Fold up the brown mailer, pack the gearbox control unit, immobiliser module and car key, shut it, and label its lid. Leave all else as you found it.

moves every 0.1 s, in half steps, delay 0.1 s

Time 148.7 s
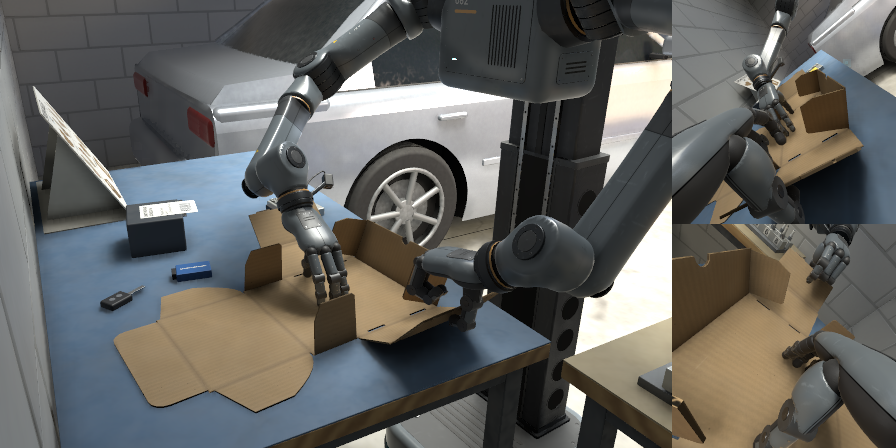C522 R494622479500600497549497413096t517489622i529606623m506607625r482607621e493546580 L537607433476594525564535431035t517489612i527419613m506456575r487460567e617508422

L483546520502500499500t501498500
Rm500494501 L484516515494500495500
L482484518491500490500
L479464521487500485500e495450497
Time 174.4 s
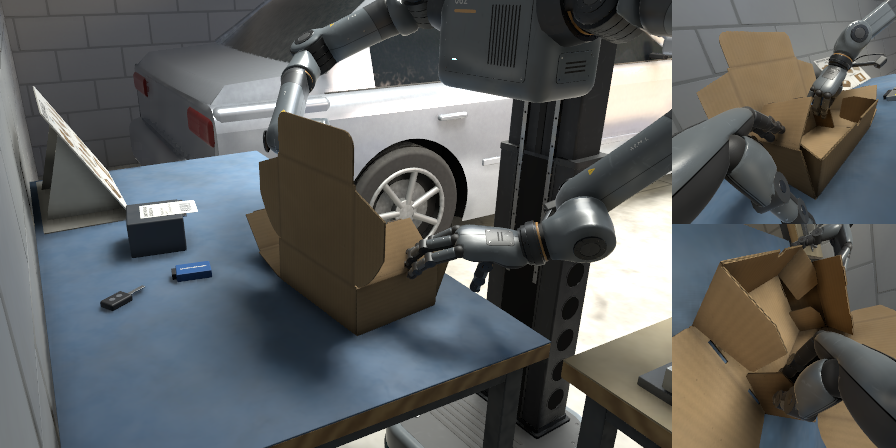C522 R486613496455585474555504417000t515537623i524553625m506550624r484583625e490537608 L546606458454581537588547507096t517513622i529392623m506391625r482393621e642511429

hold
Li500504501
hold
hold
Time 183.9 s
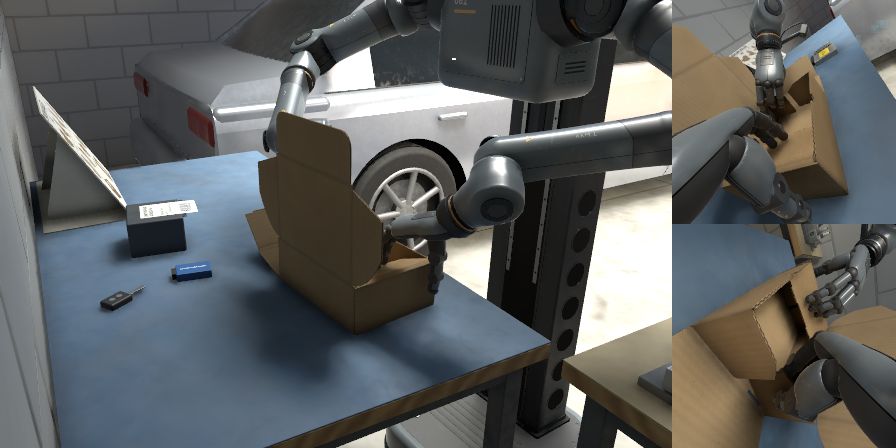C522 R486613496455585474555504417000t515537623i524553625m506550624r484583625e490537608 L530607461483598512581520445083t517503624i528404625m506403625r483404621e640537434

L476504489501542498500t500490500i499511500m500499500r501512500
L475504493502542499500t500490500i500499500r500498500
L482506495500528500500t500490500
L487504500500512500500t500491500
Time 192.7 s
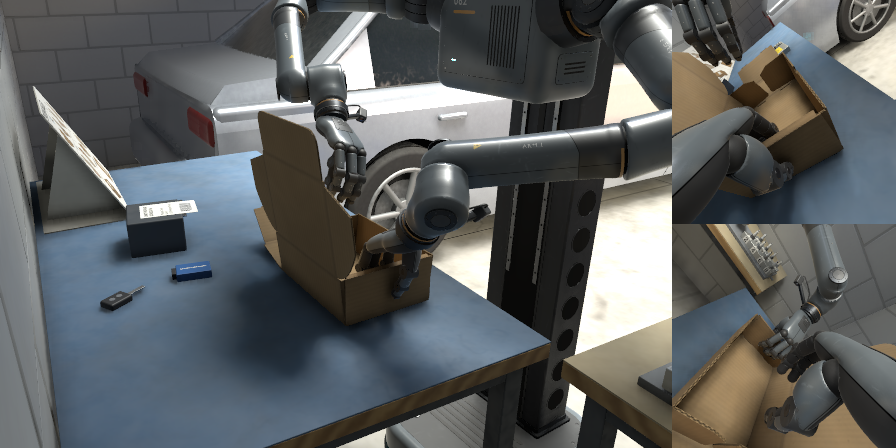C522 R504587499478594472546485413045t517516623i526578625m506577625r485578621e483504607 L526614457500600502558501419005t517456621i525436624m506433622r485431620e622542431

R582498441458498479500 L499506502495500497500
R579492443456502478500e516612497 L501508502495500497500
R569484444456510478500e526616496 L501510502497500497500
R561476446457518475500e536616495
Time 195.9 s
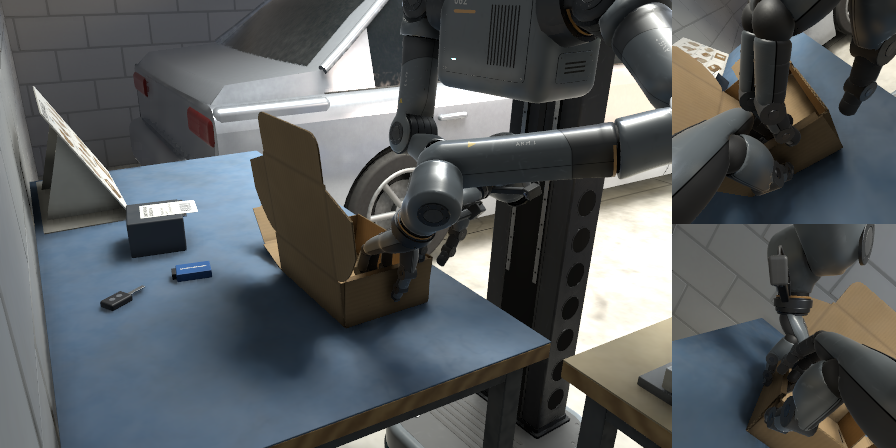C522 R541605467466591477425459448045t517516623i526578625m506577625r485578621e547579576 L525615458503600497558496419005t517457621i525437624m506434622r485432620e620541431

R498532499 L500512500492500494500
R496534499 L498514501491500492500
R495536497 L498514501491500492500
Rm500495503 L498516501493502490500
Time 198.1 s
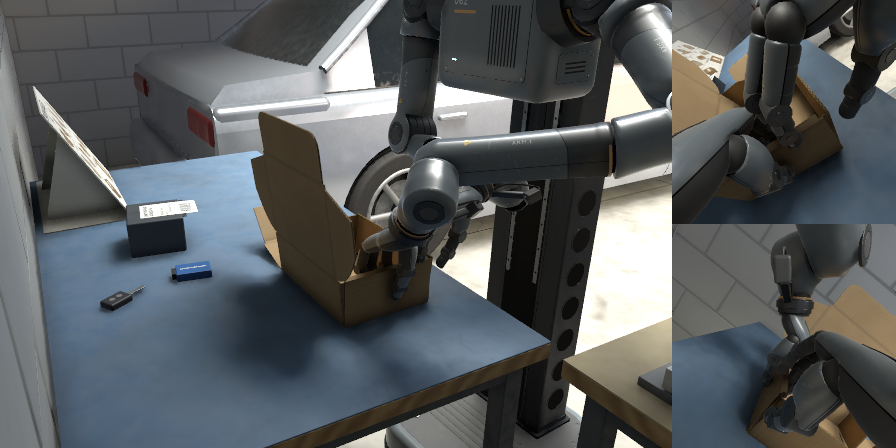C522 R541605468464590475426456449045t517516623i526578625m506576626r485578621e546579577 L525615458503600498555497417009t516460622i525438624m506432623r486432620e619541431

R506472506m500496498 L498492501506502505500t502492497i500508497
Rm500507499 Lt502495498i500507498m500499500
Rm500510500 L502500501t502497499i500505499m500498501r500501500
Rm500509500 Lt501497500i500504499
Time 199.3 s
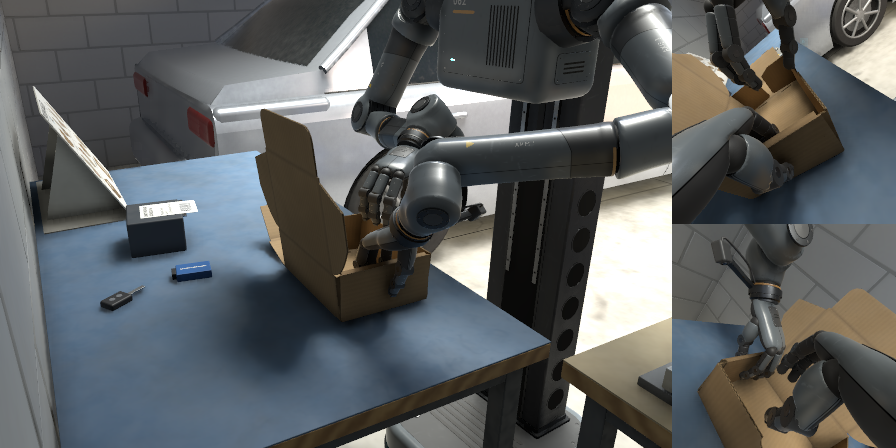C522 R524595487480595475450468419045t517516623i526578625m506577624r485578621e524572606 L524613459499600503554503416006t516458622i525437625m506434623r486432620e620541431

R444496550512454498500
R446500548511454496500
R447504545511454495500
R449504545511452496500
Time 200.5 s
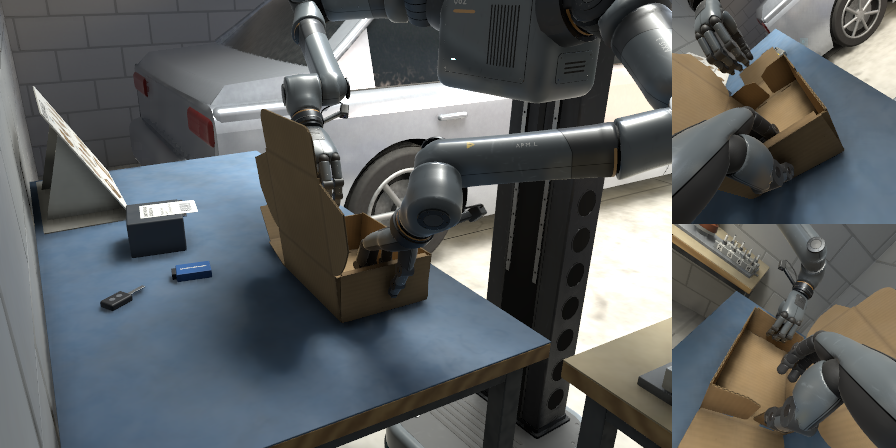C522 R496593513503599486525486404045t517516623i526578625m506577624r485578621e489510623 L524614459499600503554503416006t516458622i525437625m506434623r486432620e620541431

R495500504502498499500t500498500i500502500m500502500r500502500 L509500483500494500500
R489502504502496499500t500493500i501507500m500508500r499507500 L518502463500488500500t504482493r500504499
R485502505502496501500t500487500i501512500m500513500r499513500e495484489 L521502454500486500500
R485504505502496501500t500484500i502516500m500516500r499516500e495486489 L518500457500488500500
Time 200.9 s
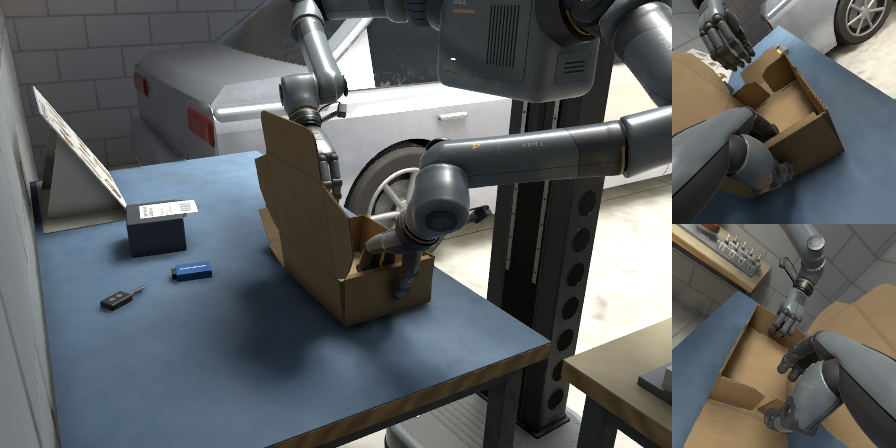C522 R495594514504599487526486404050t517514623i527580625m506580624r484580621e489509622 L526614455499600503558503418006t516458622i525437625m506434623r486432621e622540431

R485502505502496501500t500484500i502517500m500517500r499516500 L511504474500492500500
R485504507502496501500t500483498i502515498m500517500r499514500 L503508491
R483502505502496501500i501510498 L500508500
R485502505r499507500 L501508502
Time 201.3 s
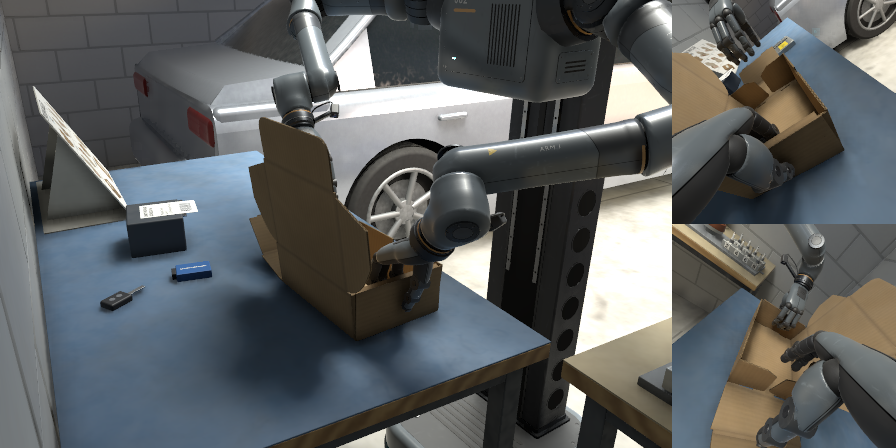C522 R492594515503599489529488405092t516493623i529602625m506601625r483600621e488506621 L529614449499600503562503422006t516458623i525437625m506434623r486432620e625538430

R492500502502498499500
Rr500502500
L500506500
hold
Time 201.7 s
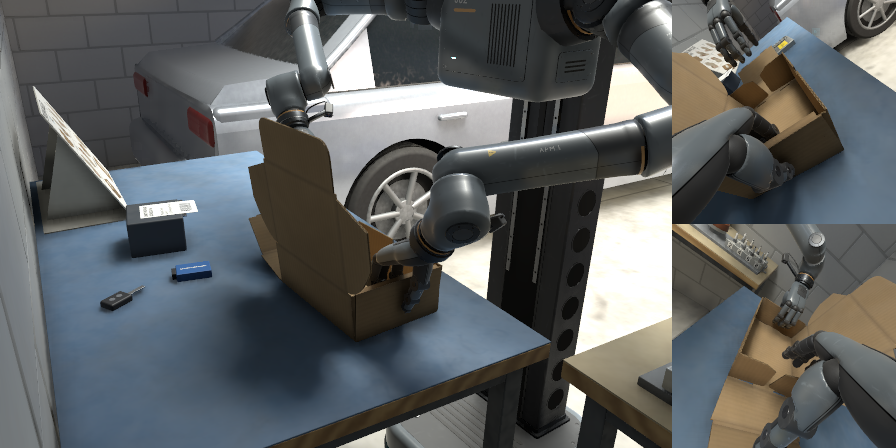C522 R490594516503599490531489405096t516487622i529606623m506607625r482607621e487506620 L529615449499600503562503422006t517458623i525438625m506434623r486433620e625539431

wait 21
Lt504483493m500502500r500505498
hold
hold
hold
hold
hold
hold
hold
hold
hold
hold
hold
hold
hold
hold
hold
hold
hold
hold
hold
hold
R469504516502496501500
R440506535502490501500
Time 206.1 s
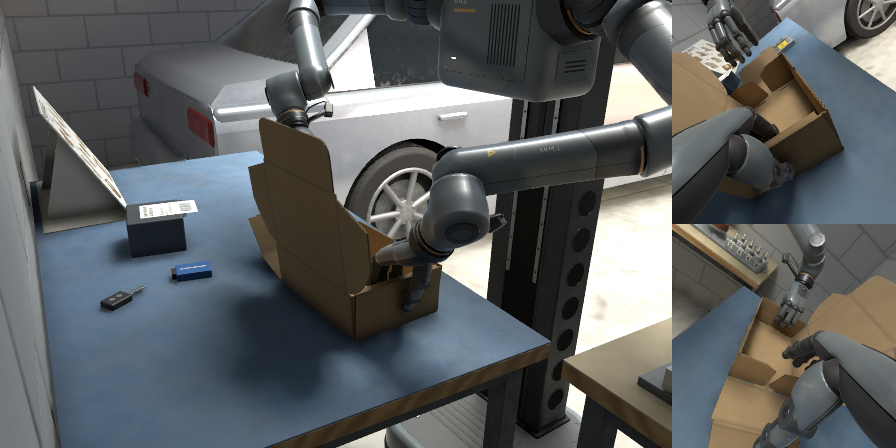C522 R489594516503599490531490406096t516487622i529606623m506607625r482607621e488506620 L529615449499600503562503422006t517458623i525438625m506434623r486433620e625539431

R435506553502490501500
R439506567502490501500
R441506574504490501500
R441506574504492501500
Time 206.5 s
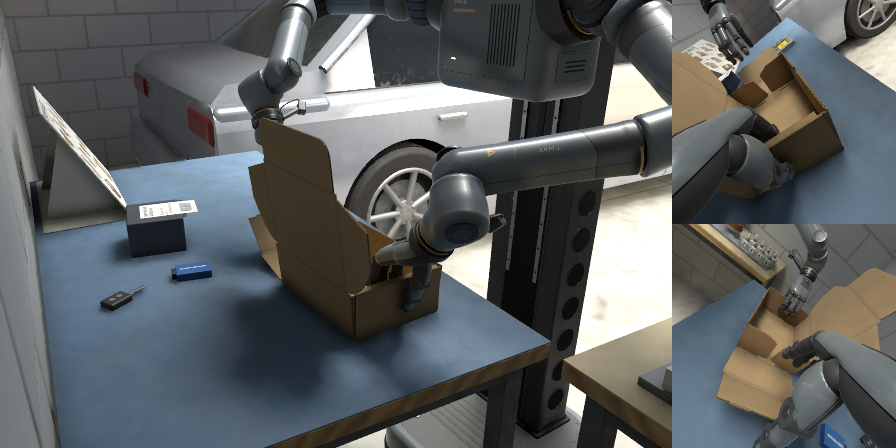C522 R477595527503600492537492408096t516487622i529606623m506607625r482607621e490505625 L529615449499600503562503422006t517458623i525438625m506434623r486433620e625539431

R441508573502492501500
R444512569502492501500e508498512
R456528555504492501500
R473546533
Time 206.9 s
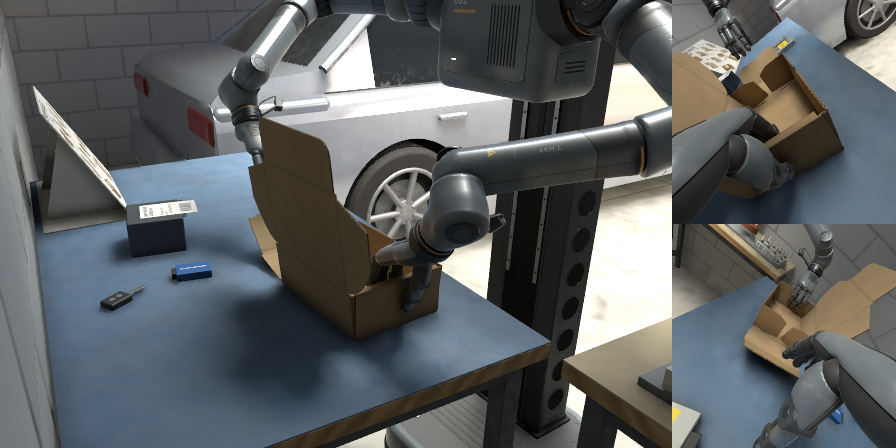C522 R464598546502600494543494410096t516487622i529606623m506607625r482607621e493505629 L529615449499600503562503422006t517458623i525438625m506434623r486433620e625539431

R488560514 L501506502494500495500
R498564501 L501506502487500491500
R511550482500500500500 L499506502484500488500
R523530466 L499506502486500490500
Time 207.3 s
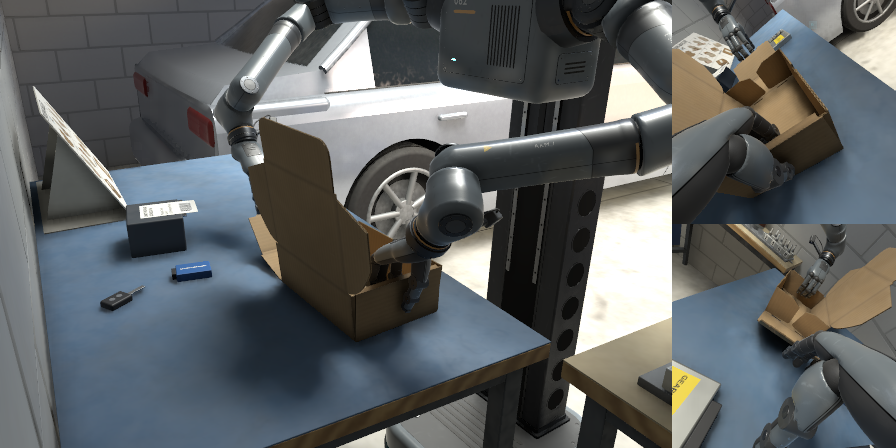C522 R462610548503600495545495411096t516487622i529606623m506607625r482607621e492511627 L528615449503600497562496422006t517458623i525438625m506434623r486434620e624539430

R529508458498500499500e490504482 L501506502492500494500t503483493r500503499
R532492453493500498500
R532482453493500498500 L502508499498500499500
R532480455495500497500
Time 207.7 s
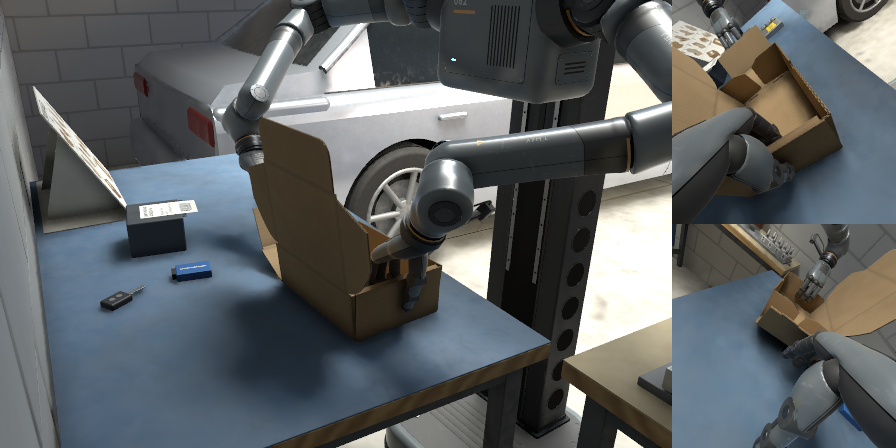C522 R468611539504600492545491411096t516487622i529606623m506607625r482607621e490514624 L528615449506599492562490422006t517459623i525438624m506435623r486434619e623538430

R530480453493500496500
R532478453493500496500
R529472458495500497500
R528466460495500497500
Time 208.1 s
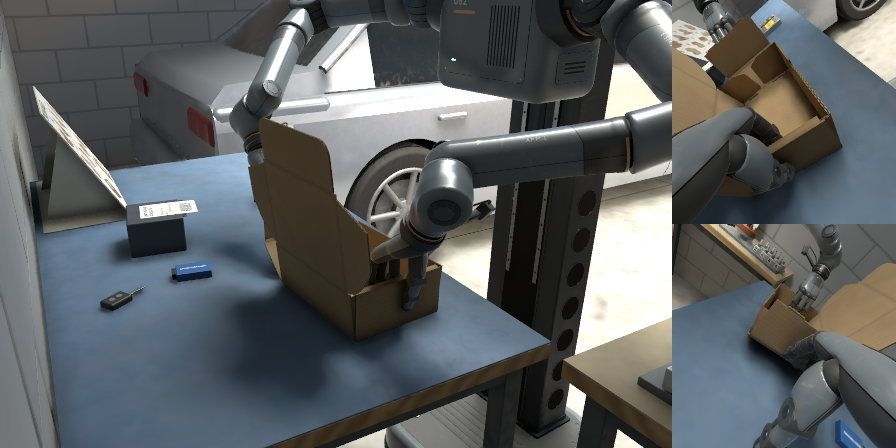C522 R475606529506599487544486411096t516487622i529606623m506606625r482607621e489514622 L528615449506599491562489422006t517459623i525439624m506435623r486434619e622538430

R527470458m500502499e491484484
R528474456495500497500
R530482455494500495500m500501500
R531490457493500496500
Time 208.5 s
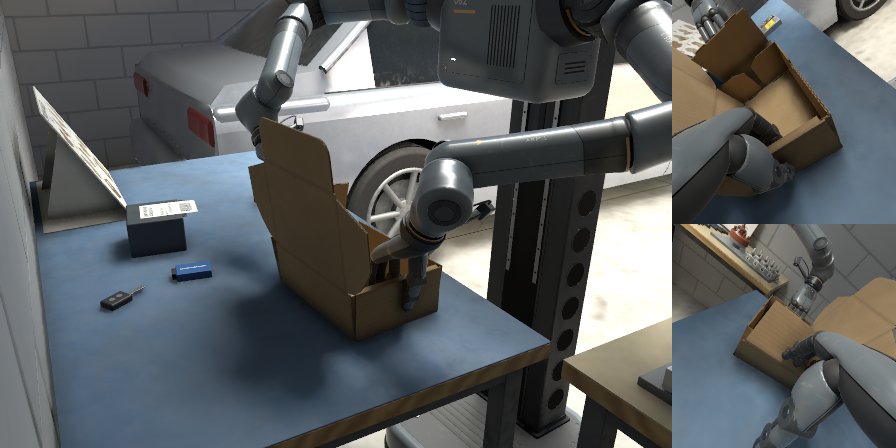C522 R481600519508598484544482412096t516487622i529605624m506607624r482607621e487511619 L528615449506599491562489422006t517459623i525439624m506435623r486434619e622538430

R527494458493500498500
R524500463495500497500i500502499
R522502468
R517504474498498499500
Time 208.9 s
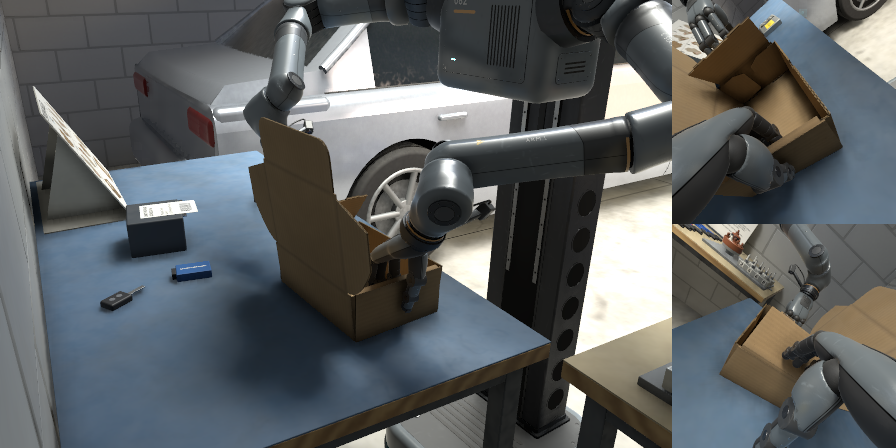C522 R487599511510597480543478413096t516487622i529605624m506606625r482607621e486514615 L528615449506599491562489422006t516459623i525439624m506435623r486434619e622538430

R512506471493496496500i500502499
R512510469489494493500m500504499
R512514471493494496500
R513518475m500504499e494510475
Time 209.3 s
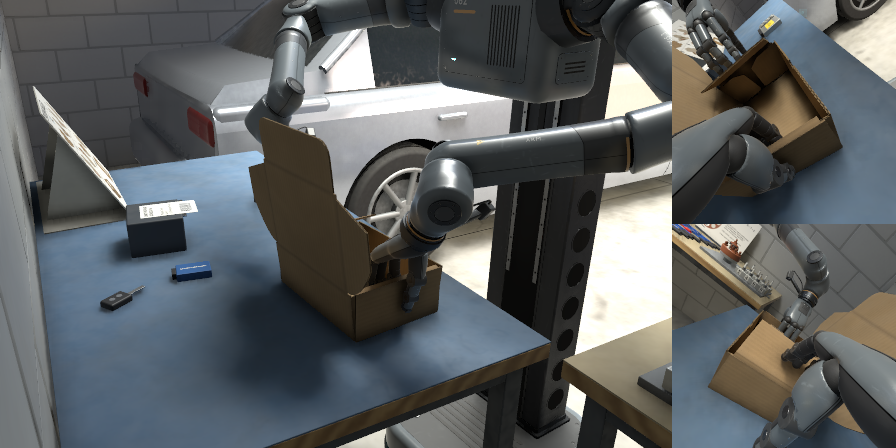C522 R489600504514596475545471416096t516487622i529602625m506606625r482607621e485519612 L528615449506599491562489422006t516459623i525439624m506435623r486434619e622538430

R512520478502500501500m500503500e492498473
R509524483507500504500e492496473
R507524488510500505500i501505498
R504522493508500506500i501506498m500499500
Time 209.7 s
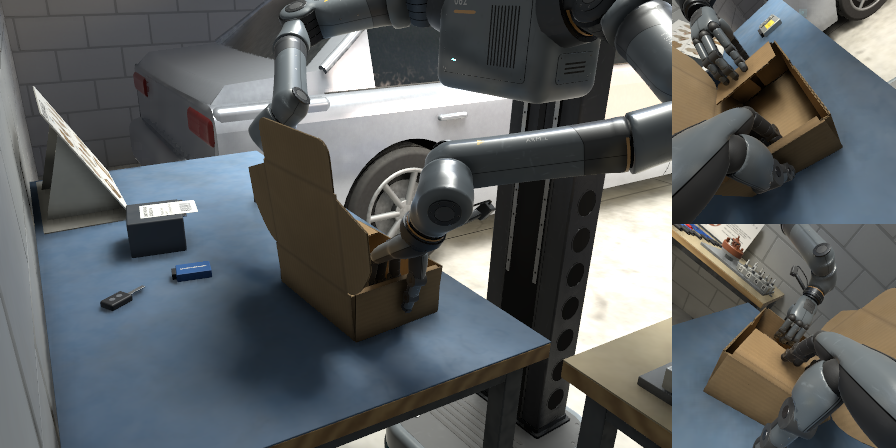C522 R492605500513597477546474415096t516487622i529602625m506609624r482607621e484520606 L528615449506599491562489422006t516459623i525439624m506435623r486434619e623538430

R501514496i501506498m500498500
R500506500502500501500i501505498
hold
Ri500499500m500498501
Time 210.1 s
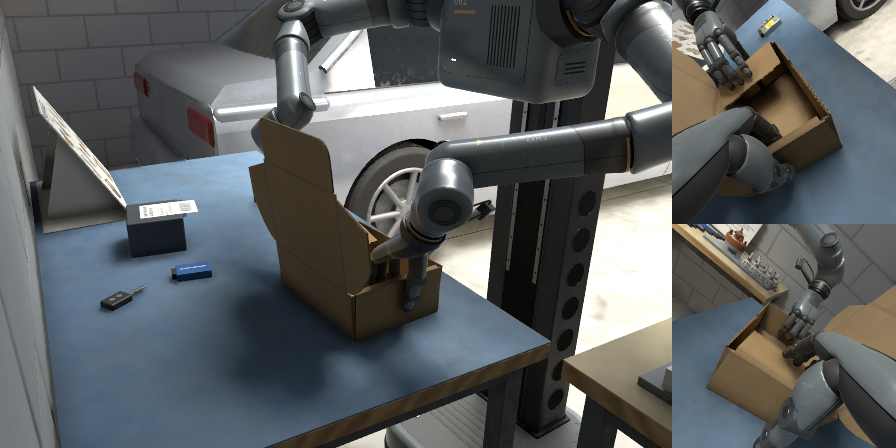C522 R492607500511597480547477415096t516487622i529608623m506609624r482607621e483520604 L528615449506599491562489422006t516459623i525439624m506435623r486434619e623538430

hold
Rm500497501
hold
hold
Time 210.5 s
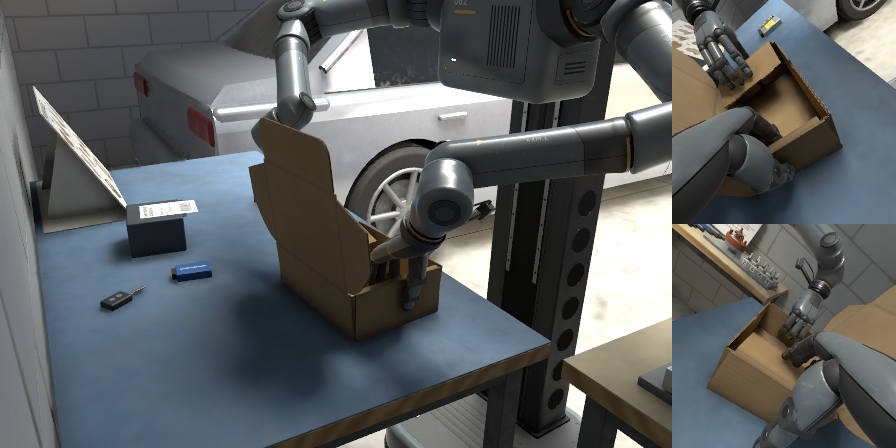C522 R492607500511597480547477415096t516487622i529604624m506607625r482607621e483520604 L528615449506599491562489422006t516459623i525439624m506435623r486434619e623538430

Ri500503499
hold
Ri500504498
Ri500502499 Lt503481492i500513495r499502500
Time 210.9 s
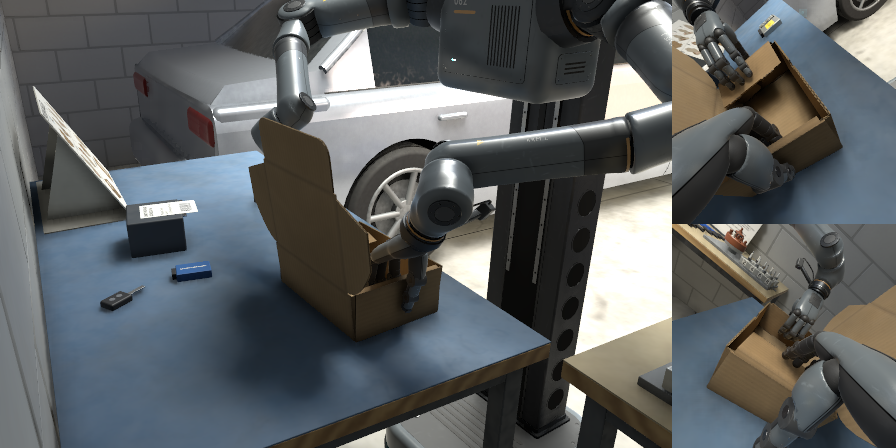C522 R492607500511597480547477415096t516487622i529606624m506607625r482607621e483520604 L528615449506599491562489422006t516459623i525439624m506435623r486434619e623538430

Ri500501500m500499500
Ri500501500m500499500
Rm500500501
Rm500500501
hold
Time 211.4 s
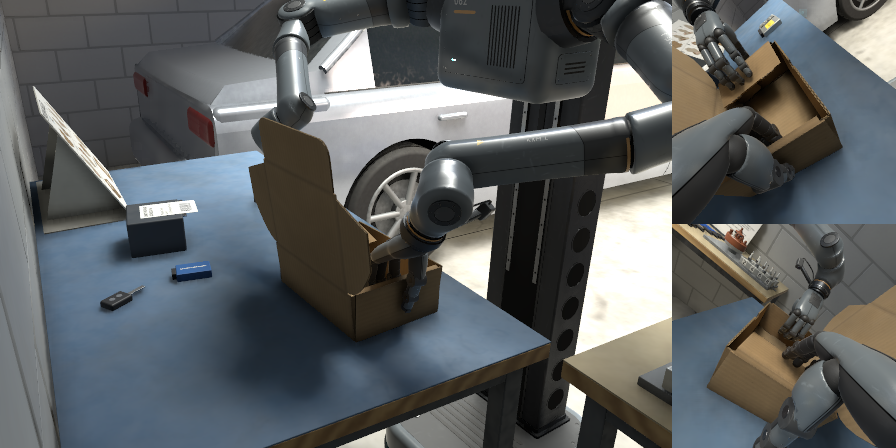C522 R492607500511597480547477415096t516487622i529606624m506607625r482607621e483520604 L528615449506599491562489422006t516459623i525439624m506435623r486434620e623538430

Rm500499500
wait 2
R499502498t500503501i500499500m500498500r500499500
R502504493502498501500t500513502i499494501m500493500r501494500
R503508489505496503500t500518502i499489501m500488500r501489500
R503506489i499490500m500488500r501489500
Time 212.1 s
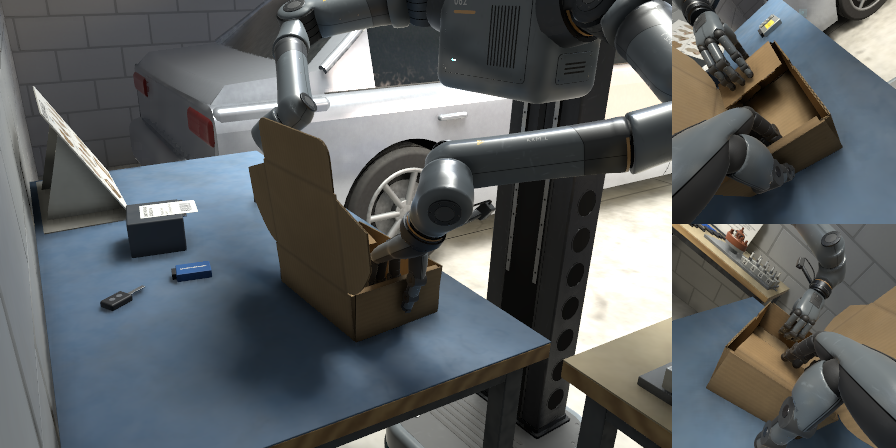C522 R493607499511598481548478415090t516495623i528600625m506603625r482603621e483520603 L528615449506599491562489422006t516459623i525439624m506435623r486434620e623538430

R503504491t500511500i500501500m500488500r501489500
R502504493t500510499i501507499m500493500r501489500
R503504495t500512500m500502500r501489500
R503502495t500508500m500499500r501494500
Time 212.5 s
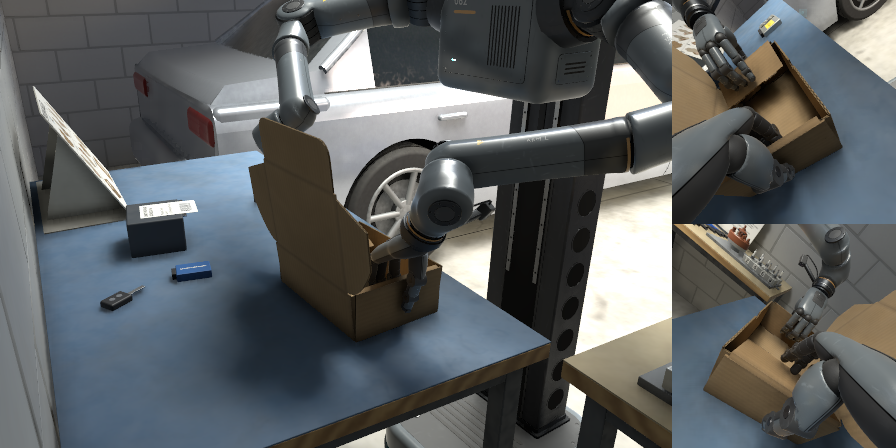C522 R493608497510598482548479415068t517511624i528600625m506591625r484588621e482520600 L528615449506599491562489422006t516459623i525439624m506435623r486434620e623538430

R504502493i500499500m500497500r500504500
R504504493t501502500i500499500
R505504494t501502500m500497500r500504500
R505502494r500500499
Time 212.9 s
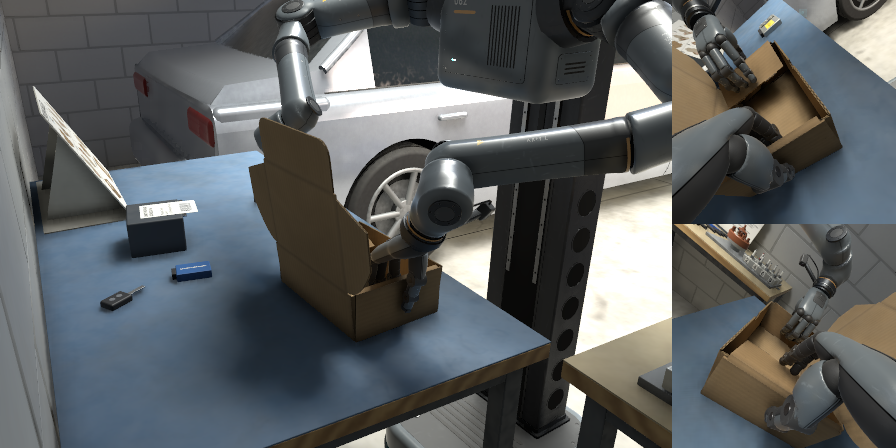C522 R494608496510598482549479415059t517517624i528594627m506590624r484590621e482520599 L528615449506599491562489422006t516459623i525439624m506435623r486434620e623538430

R504502493
R504504493t500502500i500503499m500497500r500499500
R505504494
R505506494t500503499m500499500
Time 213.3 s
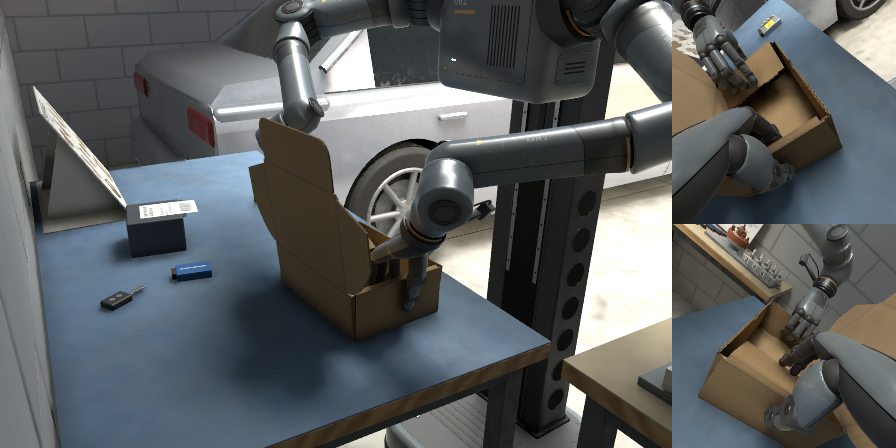C522 R495608495510598482548479415058t517516624i528592627m506589624r484589621e482520598 L528615449506599491562489422006t516459623i525439624m506435623r486434620e623538430

R505510494502500501500t500504499r500499500
R503512497507500504500
R501512498510500505500e494476473
R500514500512500507500t501506500i500503499m500499500 Lt504481492i500512496m499502499r499503499
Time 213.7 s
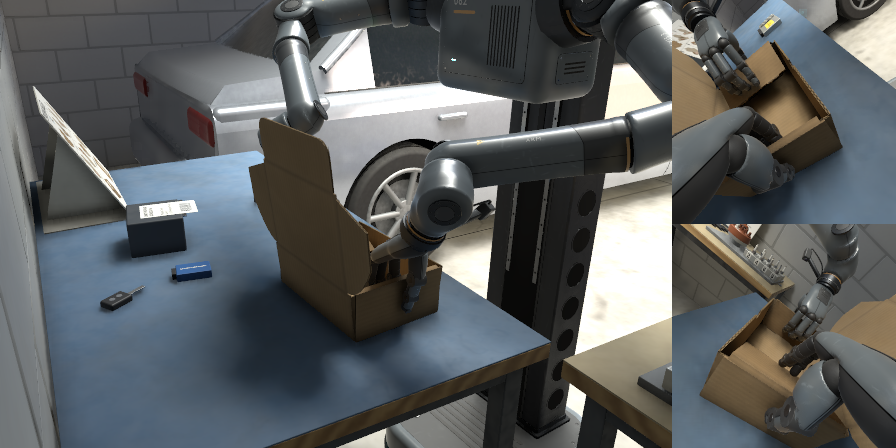C522 R495610495508599485549483414058t516516623i528592627m506588624r484588621e482519596 L528615449506599491562489422006t516459623i525439624m506435623r486434620e623538430

R500514500515500508500
R500514500513500509500t501505500m500498500r500499500
R499514502511500507500t501505499i500503498
R499514502510500505500t501506499i500502498m500497500r500498500 Lr499502499
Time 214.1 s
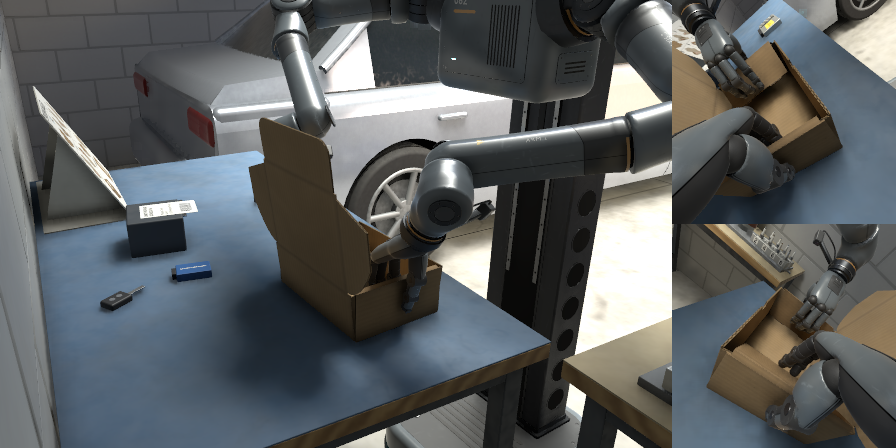C522 R495612495502600495549494413054t517519623i527591628m506588624r484588621e480513589 L528615449506599491562489422006t516459623i525439624m506435623r486434619e622538430

R499512502509500503500t501506499i500501498m500497500
R498510501505500503500t501506499i500499498m500496500r500498500
R500508500t500507499i500498499m500496500r500498500 Lm499501500r499502500
Rt500509499i500496500m500495500r500498500
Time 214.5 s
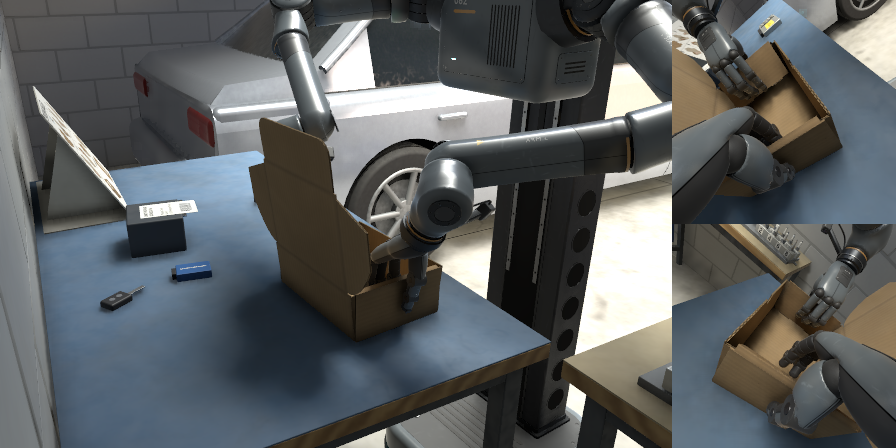C522 R495614496500600500549500413048t518523622i528590626m506584624r484586621e480511586 L528615449506599491562489422006t516459623i525439624m506435623r486434619e622538430

Rt501510499i500496500m500495500r500498500
Rt501511498i500495500m500495500r500498500
Rt501512498i500496500m500494500r500498500
Rt501514497i500495500m500494499r500497500
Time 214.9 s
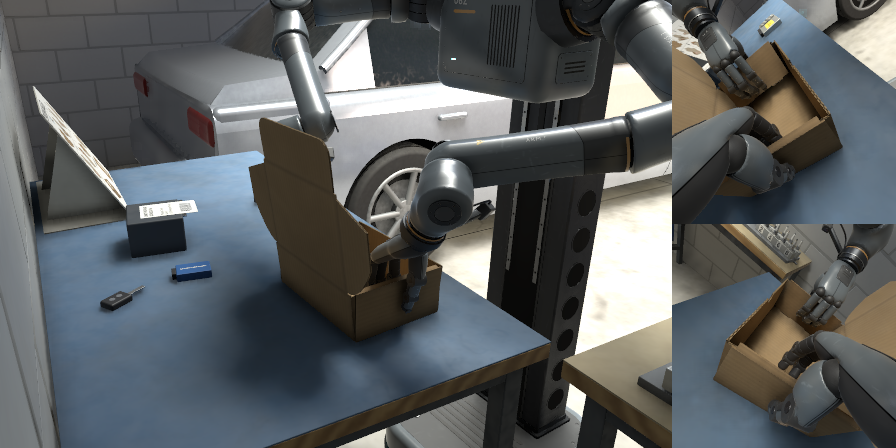C522 R494614496500600500549500413043t517525623i527586626m506582624r484584621e480511586 L528615449506599491562489422006t516459623i525439624m506435623r486434620e622538430

R501502496500500500500t502515497i500495500m500493499
R501502496t502516496i500495499m500493499r500497500
Rt502518495i500495499m500492499r500497500
Rt502520495i500494499m500492499r500497500
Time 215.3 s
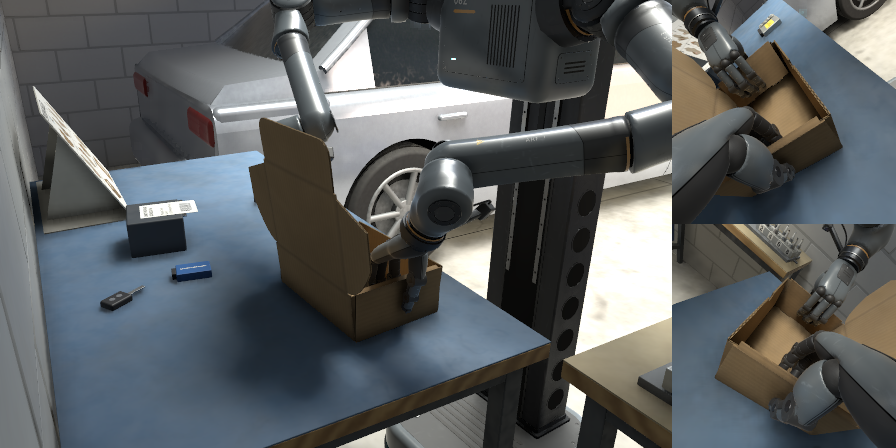C522 R494614497500600500549500413034t517528622i526579625m506577624r484580621e480511586 L528615449506599491562489422006t516459623i525439624m506435623r486434620e622538430

Rt502521494i500495499r500497500
Rt502522493i500495499m500493498r500497500
Rt502519495r500497500
Rt502513497i500502500m500496499
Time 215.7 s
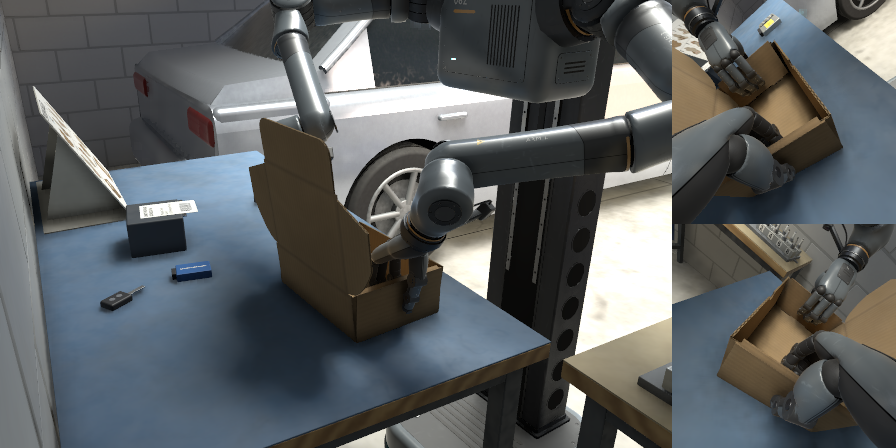C522 R494614497500600501549501413025t517532622i526573624m506573624r485577621e480511586 L529615449506599491562489422006t516460623i525439624m506436623r486435620e623538430

Rt502508499i501505501m500497500r500498500
Rt502509498
Rt503520493i500496500m500495499r500497499
Rt504529488i499490498m500493498r500496499
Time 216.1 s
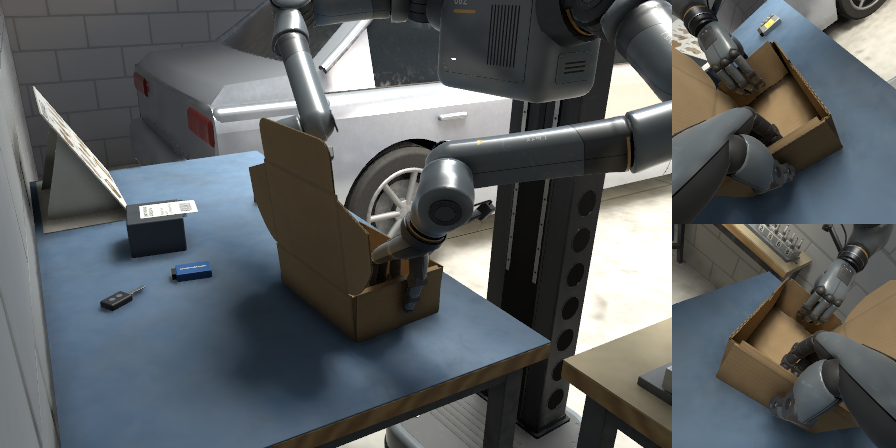C522 R494614497500600500549500413029t517530623i526577625m506573624r485574621e480511586 L529615449506599491562489422006t516460623i525439624m506436623r486435620e623538430

R503502495t504529488i499490498m500493498r500496499
R503502495t504530488i499492498m500490497
R503498495495500497500i500492498m500490497r500496500 Li500510497r499502499
R503496495493500496500m500490497 Li500510497r499502499
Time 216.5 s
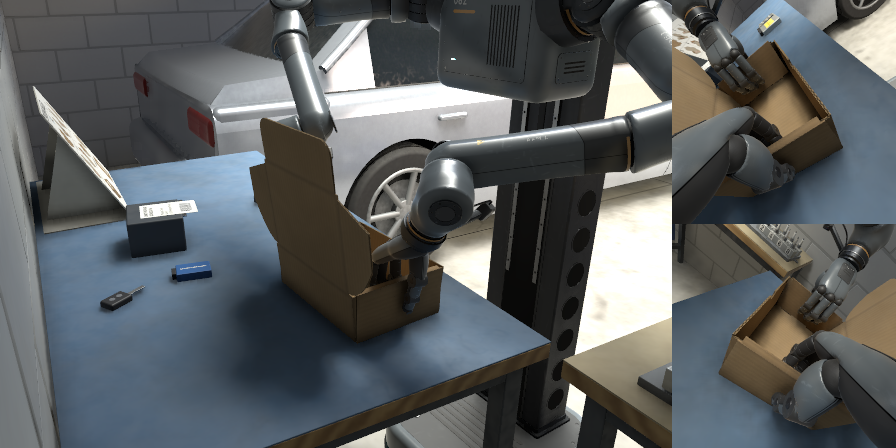C522 R494615498500600500549500413019t517535622i526570623m506571624r485572620e480511587 L529615448506599491562489422005t516460623i525440624m506436623r486435619e623538430

R503494495489500493500t504528488i500492498m500490497r500496499 L499506504i500510497r499501500
R501492496487500491500r500495499 Lr499501500
R499494496485500492500 Lr499501500
R499494496486500494500 Lr499501500
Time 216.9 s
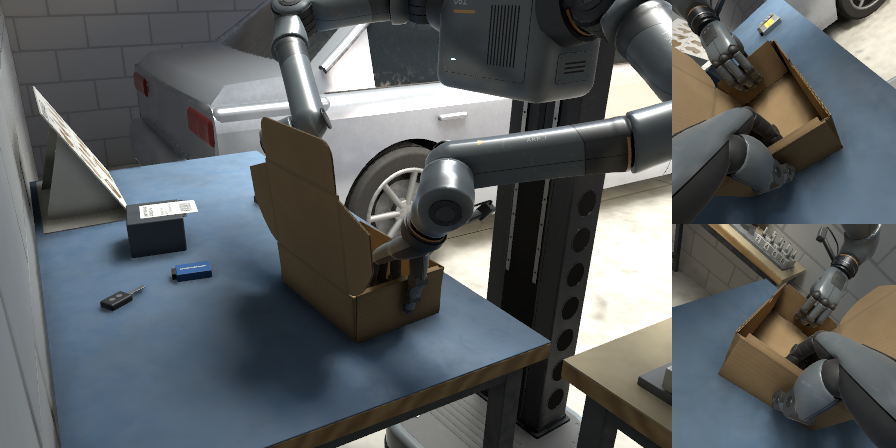C522 R494614498504600493549492413016t517537622i526569623m506570624r485570621e481515592 L529615448506599491562489422005t516460623i525440624m506436623r486435619e623538430

R499492496488500493500t505526488m500490497r500495499 Lr499501500
R499492496490500495500 Lr499502500
R499496496493500496500m500490496 Lr499502499
Rt504524489i500492498 Lr499502499
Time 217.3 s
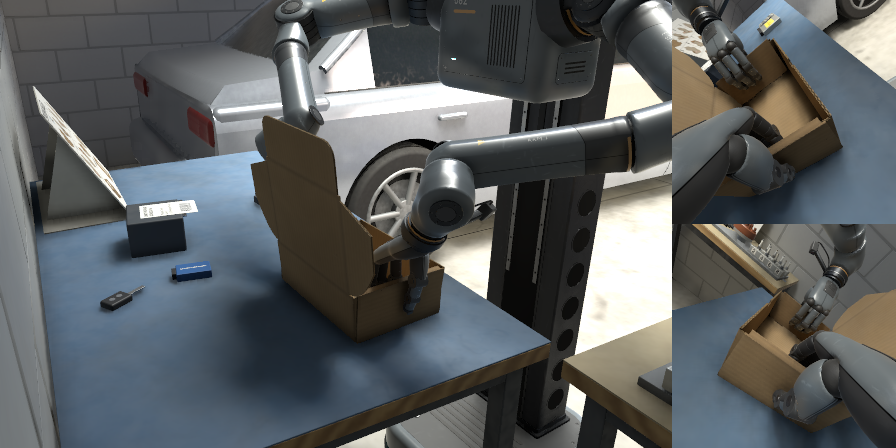C522 R493613499508599486549484414015t517539621i526569623m506570625r485571621e482520597 L529615448506599491562489422005t516460623i525440624m506436623r486435620e623538430

Lr499502499
Lr499501500
Lr499501500
Lr499501500
Lt504484494i500508498r499501500
R501500496502502501500 Lt501494498i500503499
R501504496508502506500e492474475 Lt500501500i500499500m500499500r500499500
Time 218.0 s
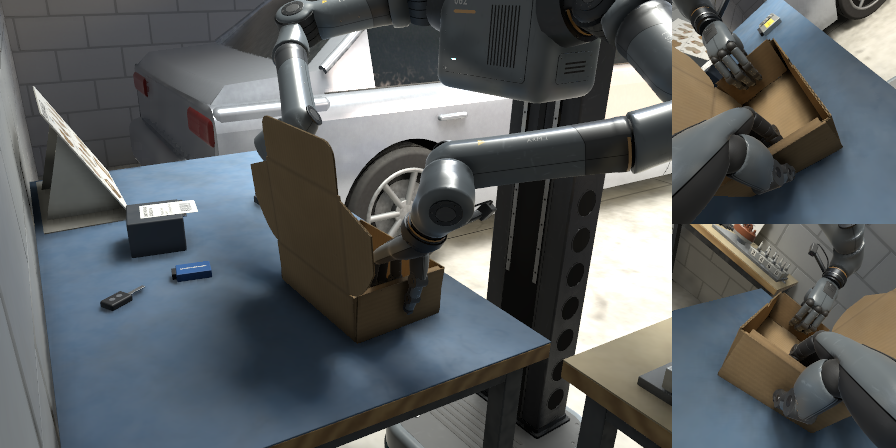C522 R493613499508599486549484415014t517539621i526569623m506570624r485571621e482521598 L529615448506599491562489422006t516460623i525440624m506436623r486435619e623538430

R503504495509502508500t504523490 Lt500501500m500498500
R503504495511500507500t505525489i499489497m500487495r500493498 Lt500501500i500497500m500497500r500497500
R501506496511500507500 Lt501500499i500497500m500497500r500497500
R501506496511502507500m500487496 Lt501503499i500495500m500495500r499494500
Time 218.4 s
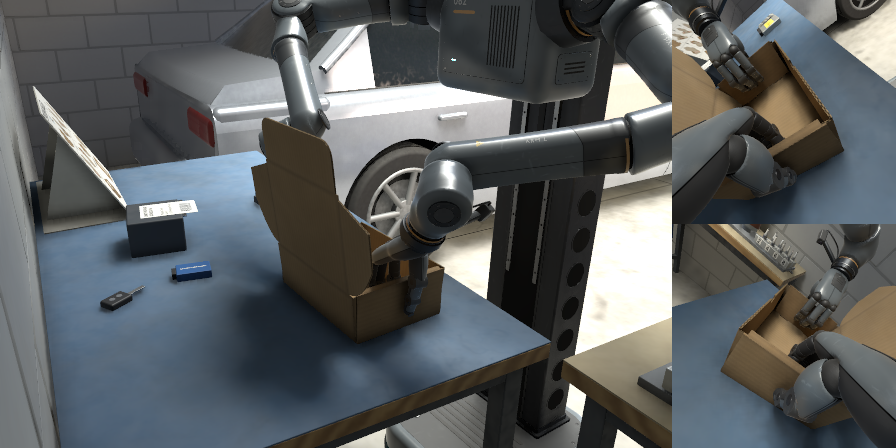C522 R494615499504600495550493414011t517541621i525568623m506569624r485569620e481516592 L528615449506599491562489422013t515465624i525438624m506434623r486434619e622538430

R501508498511502507500t504523490e498476465 Lt502511499i501491500m500492501r499491501
R501512498511500507500r500495499e499478463 Lt502512499i501490500
R499512498508500506500i499491498m500488496r500495499 Lt502511499i501492500m500497501r500497501
Rt503519492i499491498m500488496r500495499 Lt500504500i500495500m500500501r500501501
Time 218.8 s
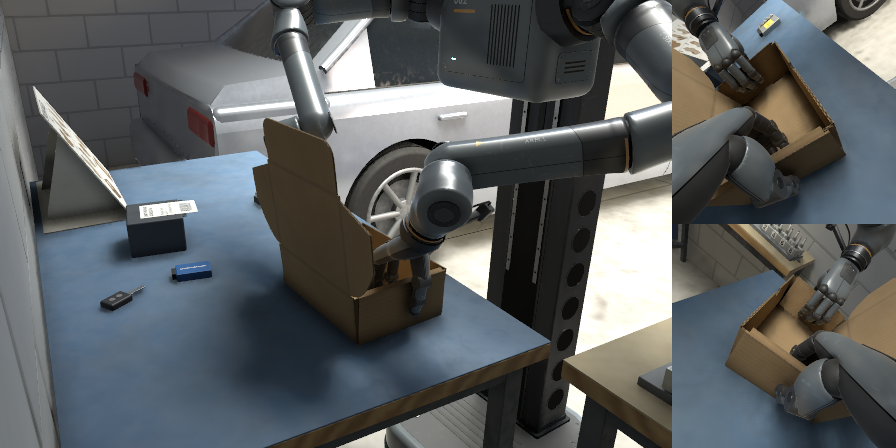C522 R493615499499600501550502413004t518545620i525565622m506566623r486567620e480510586 L528615449506599491562489422031t517475623i526429624m506427623r485425620e622538430

R500510500502502499500 Lt500499501i500501501
R498510501r500495499 Li500505501
Rt504520491
Lm500501501r500501500
